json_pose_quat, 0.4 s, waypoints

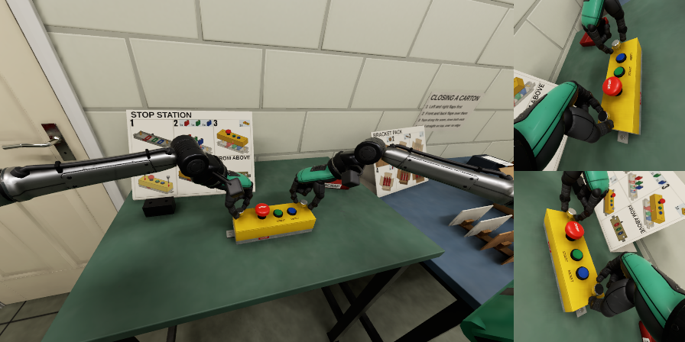R 450 -314 957, 0 0 -100, 80 60 0, 17, tips 15 24 125, 15 69 125, 6 43 74, -10 41 66, -22 39 60. L 480 -126 958, 0 0 -100, -45 89 0, 10, tips 24 -30 124, 16 -64 125, 6 -45 63, -10 -43 56, -22 -42 51. Base. Camera 152 -34 1297, 78 -33 -53, -36 -93 5
{"right": {"position": [0.450, -0.314, 0.957], "rotation": [0.001, 0.446, 0.895, 0.000], "gripper": 0.017, "thumb": [0.015, 0.024, 0.125], "index": [0.015, 0.069, 0.125], "middle": [0.006, 0.043, 0.074], "ring": [-0.010, 0.041, 0.066], "little": [-0.022, 0.039, 0.060]}, "left": {"position": [0.480, -0.126, 0.958], "rotation": [0.002, -0.229, 0.973, 0.000], "gripper": 0.010, "thumb": [0.024, -0.030, 0.124], "index": [0.016, -0.064, 0.125], "middle": [0.006, -0.045, 0.063], "ring": [-0.010, -0.043, 0.056], "little": [-0.022, -0.042, 0.051]}, "base": [0.000, 0.000, 0.000]}

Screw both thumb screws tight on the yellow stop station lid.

{"right": {"position": [0.450, -0.314, 0.964], "gripper": 0.016, "thumb": [0.015, 0.025, 0.125], "index": [0.015, 0.068, 0.126], "middle": [0.006, 0.044, 0.074], "little": [-0.021, 0.039, 0.059]}, "left": {"position": [0.480, -0.127, 0.965], "rotation": [0.001, -0.228, 0.974, -0.001], "gripper": 0.013, "thumb": [0.023, -0.028, 0.123], "index": [0.016, -0.064, 0.124], "ring": [-0.010, -0.043, 0.055], "little": [-0.021, -0.042, 0.051]}}
